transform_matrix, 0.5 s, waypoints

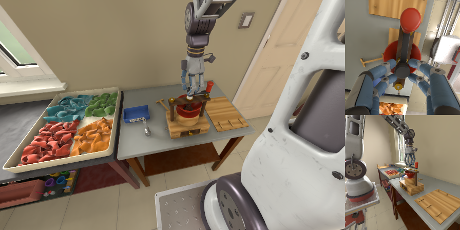R 730 -2 270, 0 -1 -100, -98 -17 0, 26, tips 19 -21 147, 18 21 147, -18 21 146, -18 -21 146. Camera 304 174 583, 67 -14 -73, -21 -98 0
matrix: 0.175 -0.985 -0.004 0.730 -0.985 -0.175 -0.007 -0.002 0.006 0.005 -1.000 0.270; gripper: 0.026; thumb: 0.019 -0.021 0.147; index: 0.018 0.021 0.147; middle: -0.018 0.021 0.146; ring: -0.018 -0.021 0.146

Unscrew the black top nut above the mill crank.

matrix: 0.198 -0.980 -0.002 0.729 -0.980 -0.198 -0.004 -0.002 0.003 0.003 -1.000 0.270; gripper: 0.018; thumb: 0.019 -0.016 0.147; index: 0.018 0.016 0.147; middle: -0.018 0.016 0.146; ring: -0.018 -0.016 0.146
